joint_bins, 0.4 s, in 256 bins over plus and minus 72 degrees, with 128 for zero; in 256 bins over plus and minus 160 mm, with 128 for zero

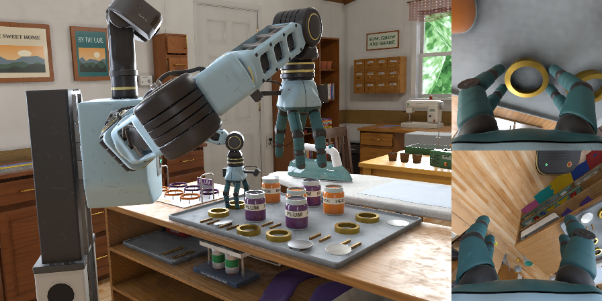R joints 129 76 -98 114 -68 113 132, 368 -330 315, 0 0 -100, 0 100 0, 112, tips 19 -66 131, 19 66 131, -19 66 131, -19 -66 131. L joints 100 88 -118 101 87 -72 71, 395 472 26, 0 0 -100, -53 -85 0, 67, tips 19 42 131, 19 -42 131, -19 -42 131, -19 42 131. Torso joints 700. Base. Camera 112 -1116 445, 15 98 -14, 99 -16 -4

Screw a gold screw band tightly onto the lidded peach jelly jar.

128 128 128 128 128 128 128 255 128 128 128 128 128 128 128 128 128 128 128 128 128 128 128 128 128 128 128 131 128 123 128 128 132 129 128 132 128 128 124 128 128 128 128 128
